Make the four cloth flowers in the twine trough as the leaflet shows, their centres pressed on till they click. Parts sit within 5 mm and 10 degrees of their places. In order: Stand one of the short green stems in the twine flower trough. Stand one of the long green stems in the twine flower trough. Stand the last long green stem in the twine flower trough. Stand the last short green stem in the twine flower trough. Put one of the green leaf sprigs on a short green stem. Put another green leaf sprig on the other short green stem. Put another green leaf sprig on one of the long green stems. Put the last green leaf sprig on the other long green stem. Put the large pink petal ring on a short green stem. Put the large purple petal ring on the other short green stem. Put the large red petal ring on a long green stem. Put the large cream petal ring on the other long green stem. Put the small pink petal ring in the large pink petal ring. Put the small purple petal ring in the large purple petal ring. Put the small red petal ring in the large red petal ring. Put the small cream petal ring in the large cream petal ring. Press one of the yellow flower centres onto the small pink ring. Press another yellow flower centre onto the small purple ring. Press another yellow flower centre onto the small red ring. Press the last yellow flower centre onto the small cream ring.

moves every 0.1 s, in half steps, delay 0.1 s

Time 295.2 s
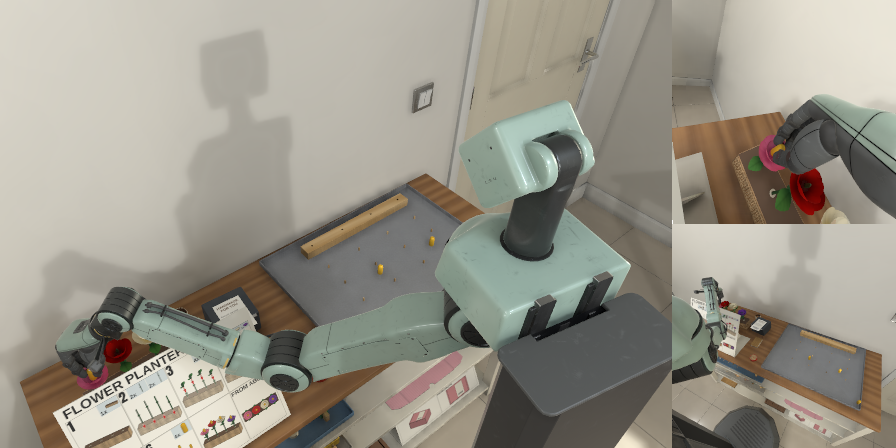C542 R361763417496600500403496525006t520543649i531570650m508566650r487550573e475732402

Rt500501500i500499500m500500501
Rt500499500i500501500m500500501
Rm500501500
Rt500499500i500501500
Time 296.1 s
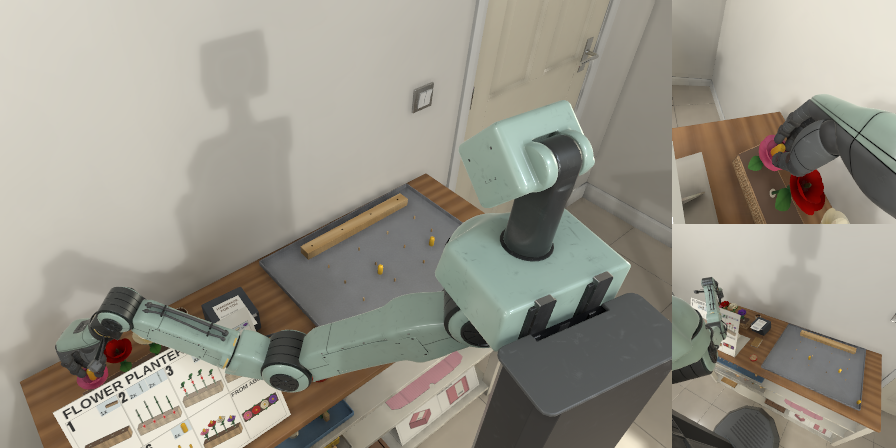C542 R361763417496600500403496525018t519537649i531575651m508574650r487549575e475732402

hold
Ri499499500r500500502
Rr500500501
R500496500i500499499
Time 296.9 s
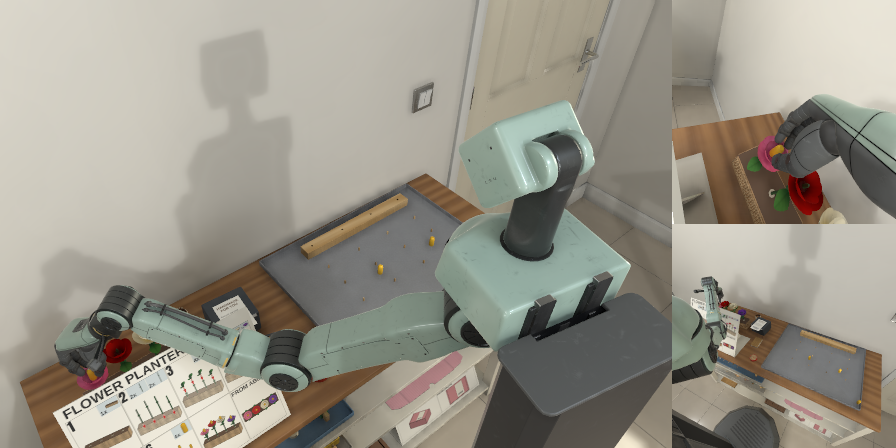C542 R361761417496600500403496525019t519537649i531574650m508575650r487548579e475732402

hold
hold
R500488500
R502472501t500497499i500504500m500503499
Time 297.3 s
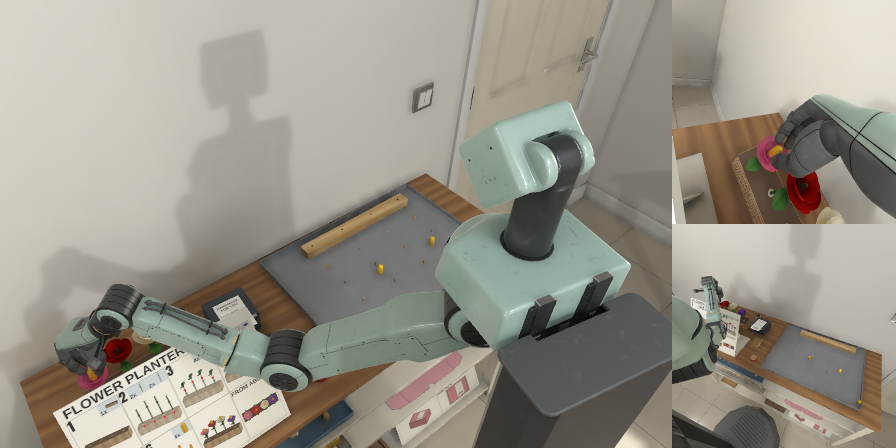C542 R361761417496600500403496525019t519537649i531574650m508575650r487548579e475732403

R513450509500502500500t500496499
R532438520500504500500m500503500
R561448538500508500500t500498500
R587466557500510500500
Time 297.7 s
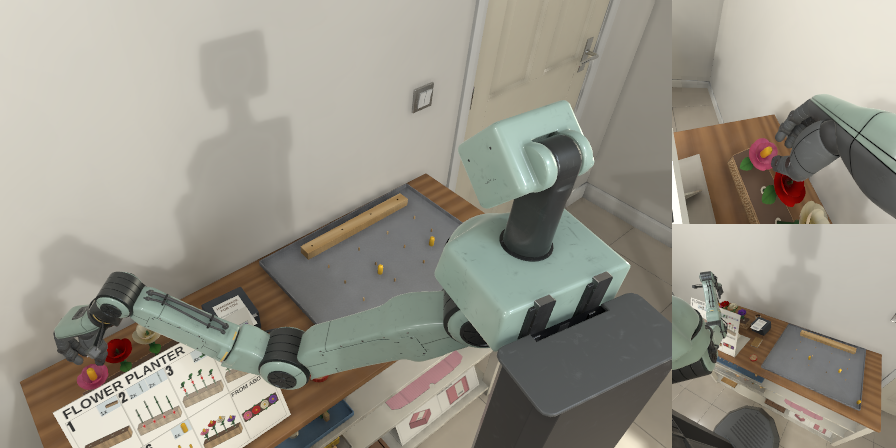C542 R365751419496600500404496526025t519534648i531578650m508578649r487548579e475731404

R603484565499512497500
R610494569499516497500
R612504570499518497500
R612510570499520497500
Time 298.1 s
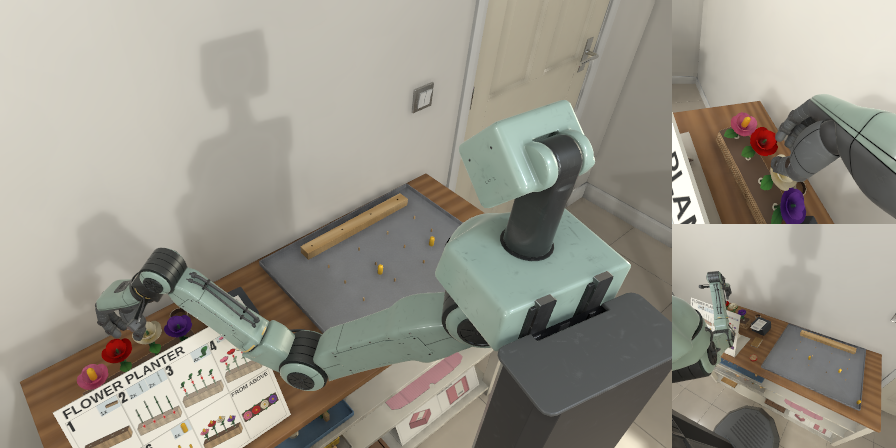C542 R386746433494600501407495535027t519533648i531578650m508579650r487549579e485742409

R612516570500522496500
R612520570500522496500
R612522570499524497500
R612524570501526498500
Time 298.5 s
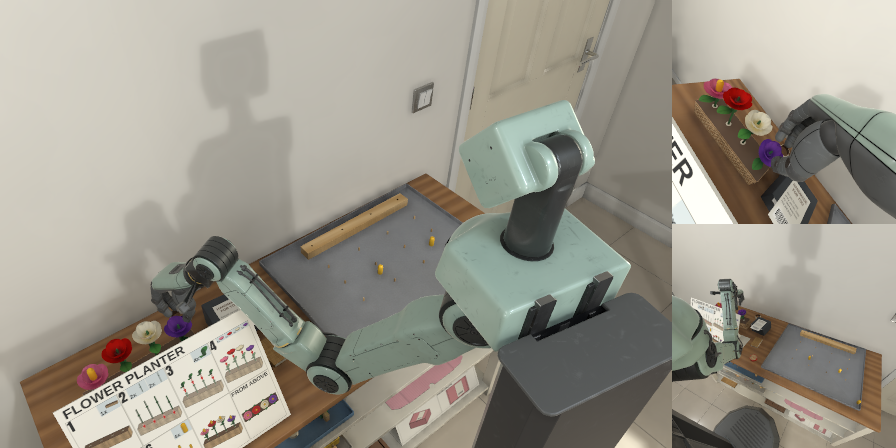C542 R410749448495600501413495549027t519533648i531578650m508579650r487549579e499753414

R613528569502526496500
R611530568500526496500
R610532569499528497500
R610534569501528498500
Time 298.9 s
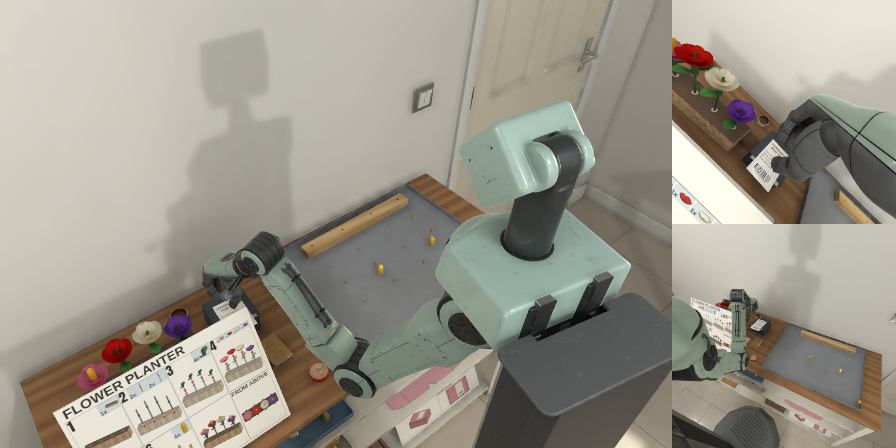C542 R437755465496600502426495567027t519533648i531578650m508579650r487549579e517763416

R611534568501528498500
R612534566501528498500
R611534568501528498500
R611534568501528498500
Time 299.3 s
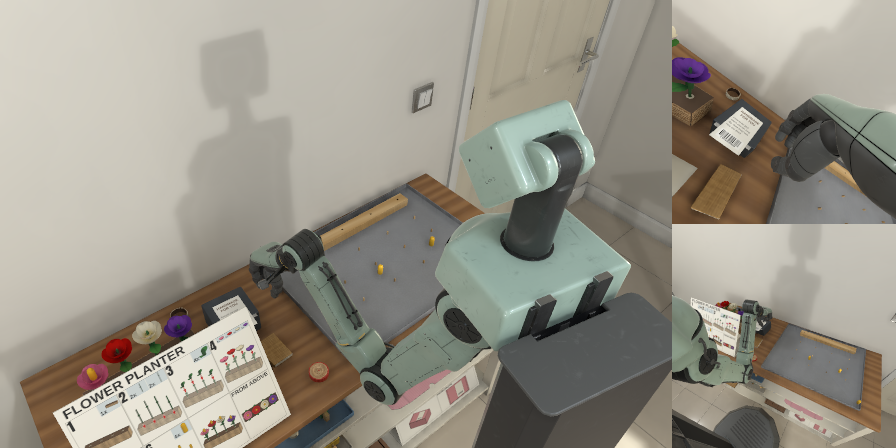C542 R458761477496600503439495579027t519533648i531578650m508579650r487549579e528767415

R611532568499526497500
R611530568502524496500
R611528568502524496500
R614528567501524498500
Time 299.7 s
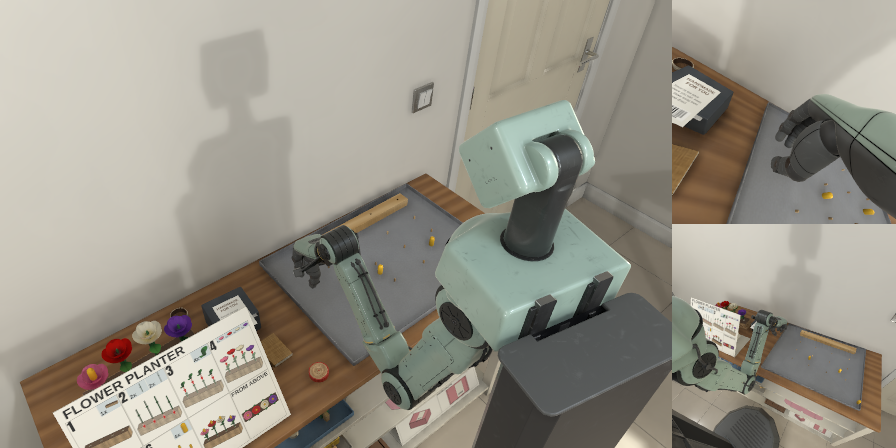C542 R482768492497600504455495589027t519533648i531578650m508579650r487549579e540770414

R613528569501522498500
R611528568501520498500
R611528568501518498500
R609528568503516499500
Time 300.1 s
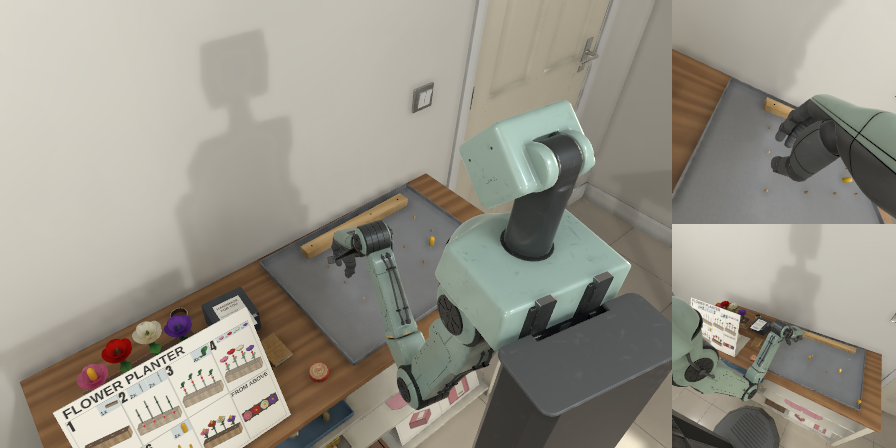C542 R506774507498600504470496595027t519533648i531578650m508579650r487549579e547771415

R596524562503512499500
R581522551501510498500
R560516537
R538510523
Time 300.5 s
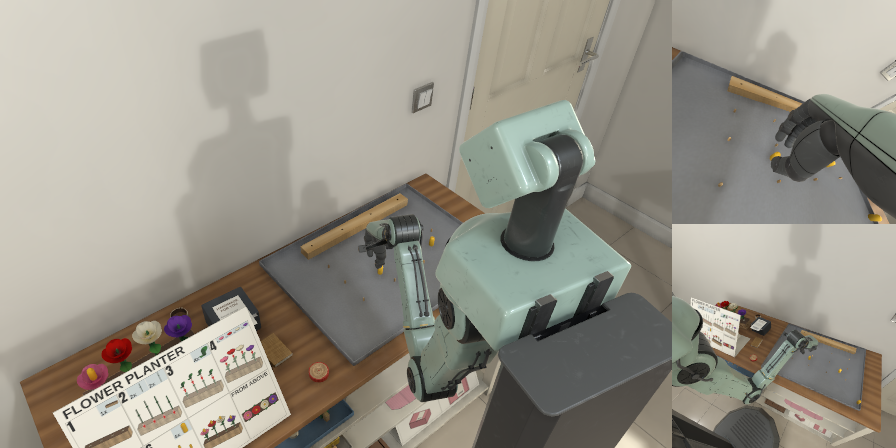C542 R527779520498600504479495598027t519533648i531578650m508579650r487549579e552770419

R519504511503502499500
R505502503
R500500500501502498500
hold
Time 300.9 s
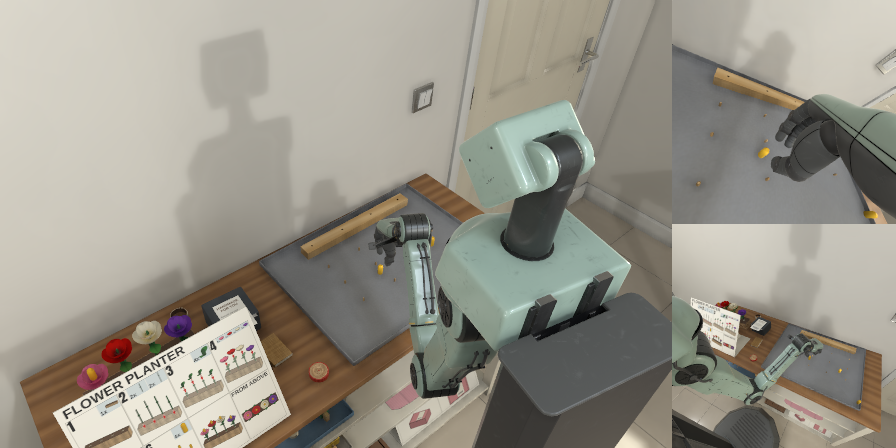C542 R533781523498600505481495598027t519533648i531578650m508579650r487549579e554770419

hold
R497508505
R493518508
R489534512
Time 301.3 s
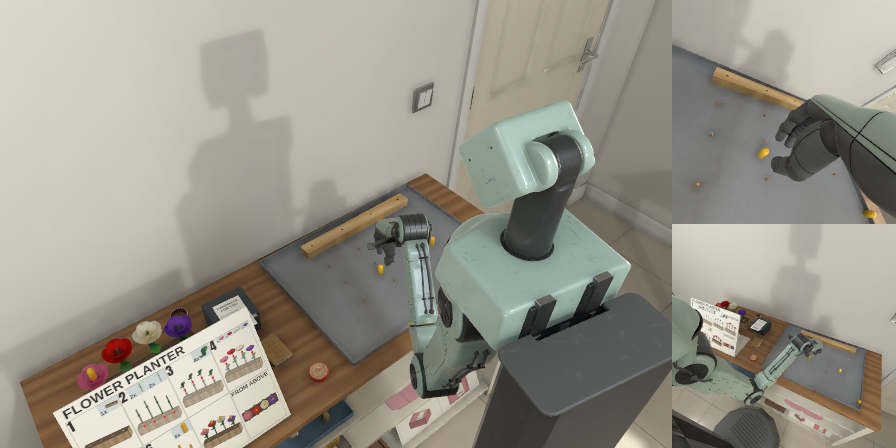C542 R532781524499600505481495598027t519533648i531578650m508579650r487549579e553770419

R485546515
R490548510
R497544505
R500534500
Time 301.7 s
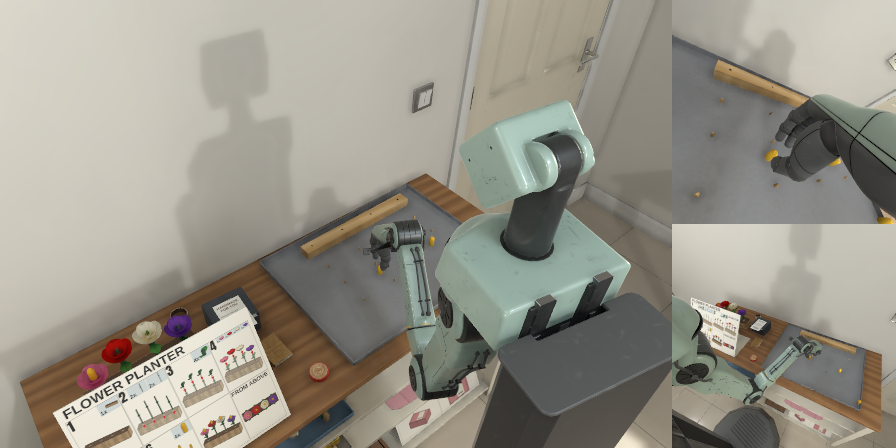C542 R530790527499600505481495598027t519533648i531578650m508579650r487549579e553771418

R500522500
R500510500
hold
hold
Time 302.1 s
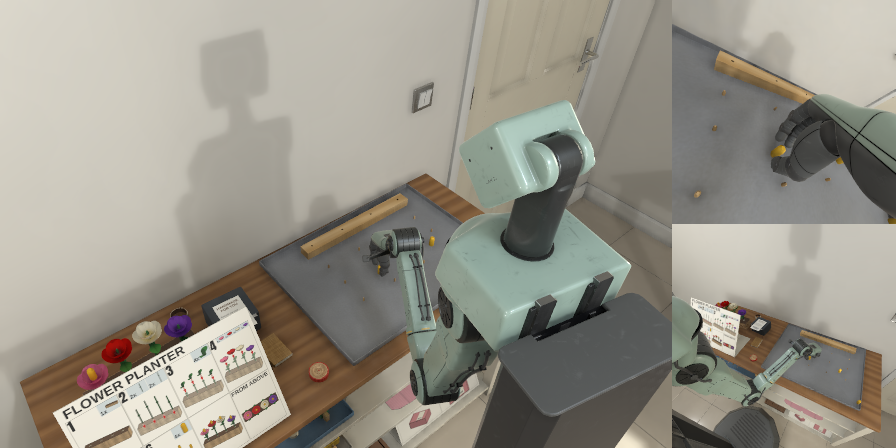C542 R530795527499600505481495598027t519533648i531578650m508579650r487549579e553771416

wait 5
Rt500503500i500498500m500497500
Rt500505500i500496500m500495500
Rm500495500
Rt500504500i500496500m500495500
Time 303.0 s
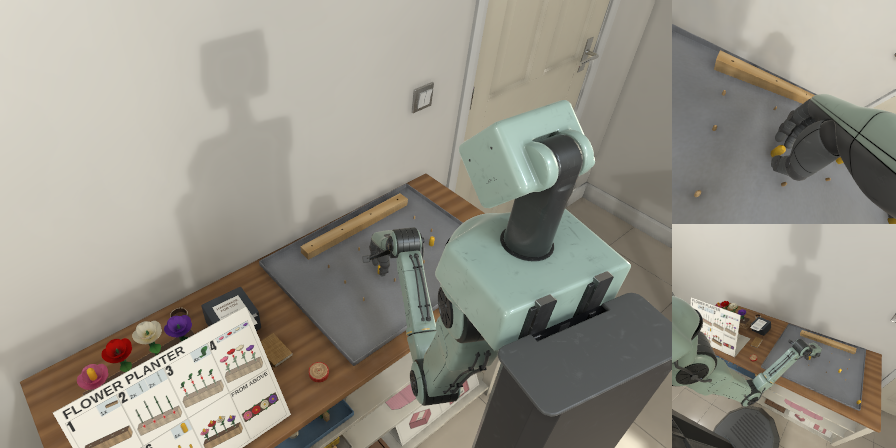C542 R530795527499600505481495598022t519535648i531576650m508576650r487549579e553771416

Rt500504500i500496500m500495500
Ri500496500m500495500
Rt500504500i500496500m500495500
Rt500504500i500496500m500495500
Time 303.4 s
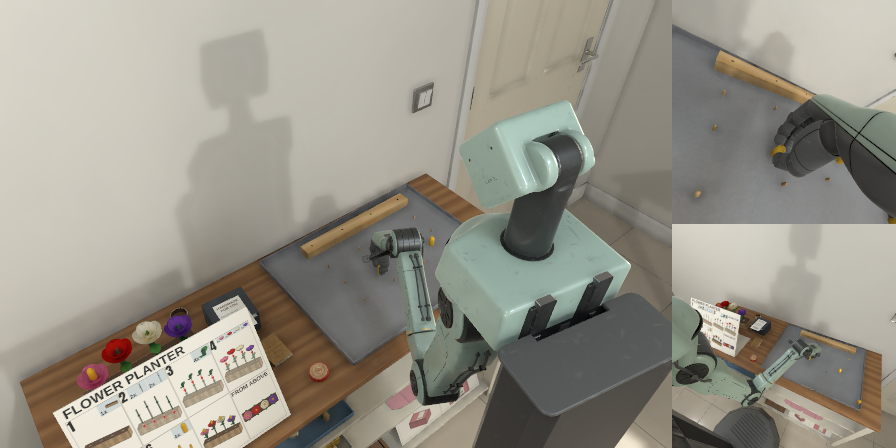C542 R530795527499600505481495598010t519541648i531571650m508569650r487549579e553771416

Rt500499500i500495500m500499500
Ri499495500
Rt500505499i499499500m500497499
Rm500497499r500500497
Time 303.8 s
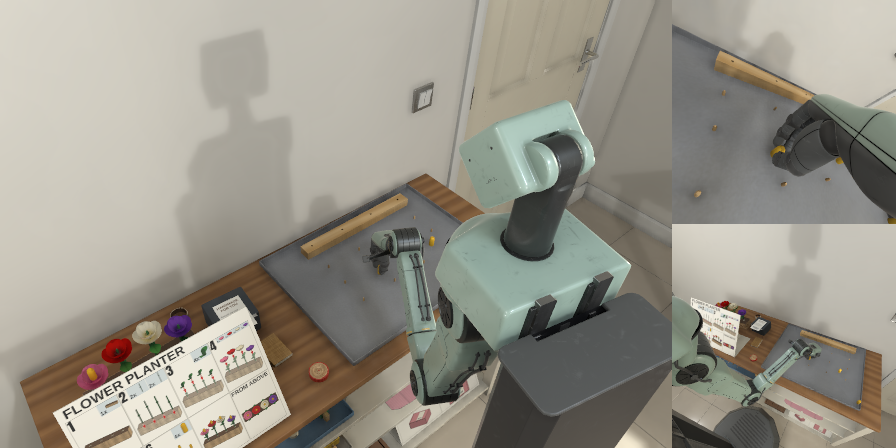C542 R530795527499600505481495598009t519539649i531567650m508568650r487549579e553771416

Rt501507499m500497499r500500496
Ri500499499
Rr500501497
hold
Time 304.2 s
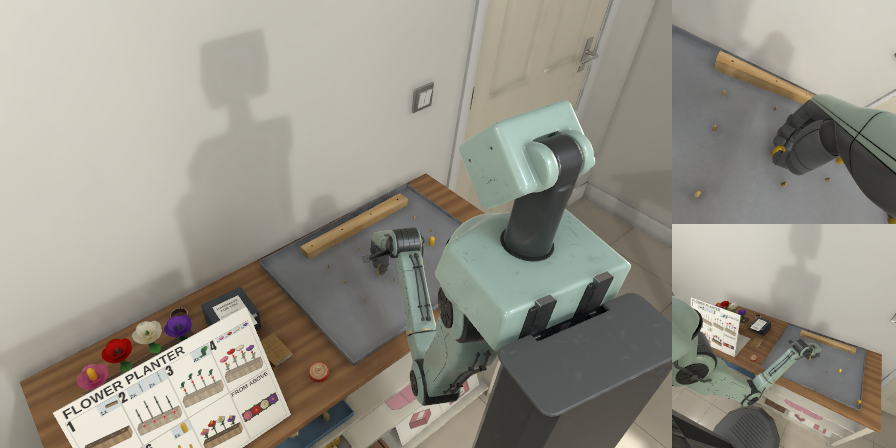C542 R530795527499600505481495598007t520542649i531569650m508567650r487549576e553771416

R500496500
R501488498
R500474500
R500460500
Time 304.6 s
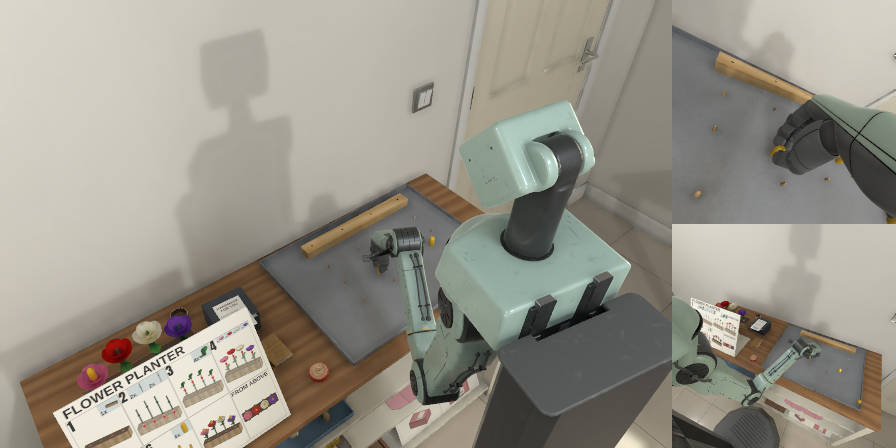C542 R530794526499600505481495598007t520542649i531569650m508567650r487550574e553771416

R500458500
R500468500
R500482500
hold
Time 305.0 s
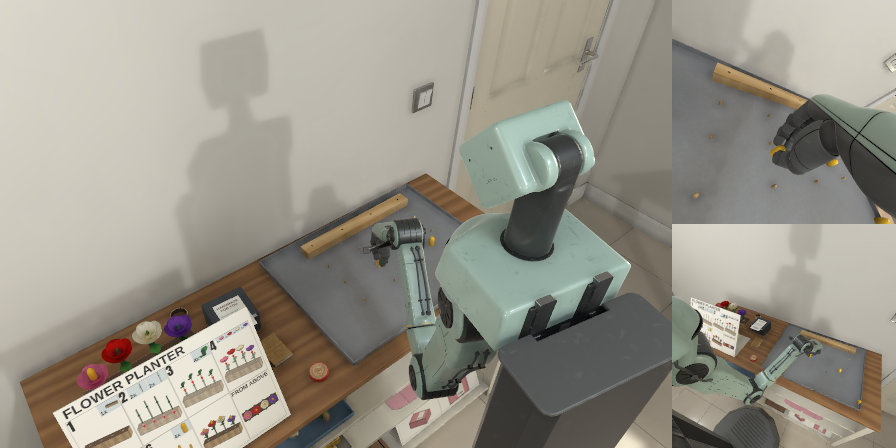C542 R530786526499600505481494598007t520542649i531569650m508567650r487550574e553770420

hold
Rt499504499r500500499
hold
R494496499500498500500
